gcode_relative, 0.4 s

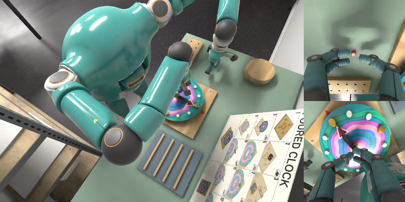R 331 64 942, -1 1 -100, -43 -90 -1, 0, tips 0 -10 145, 12 4 147, -12 4 146. L 353 292 867, -1 0 -100, 16 -99 0, 19, tips 0 19 129, 12 -17 131, -12 -17 130. Base. Camera 531 -219 1594, -35 25 -90, 74 67 -10

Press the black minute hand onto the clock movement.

T1 G91 G1 X0.4 Y-1.3 Z-7.4
T1 M100 (thumb) 0.0 13.6 -6.9
T1 M100 (index) 0.0 -12.0 -5.5
T1 M100 (middle) 0.0 -11.6 -5.5
T2 G91 G1 X0.0 Y0.0 Z0.0 A0.0 B0.0 C0.0 S19.3
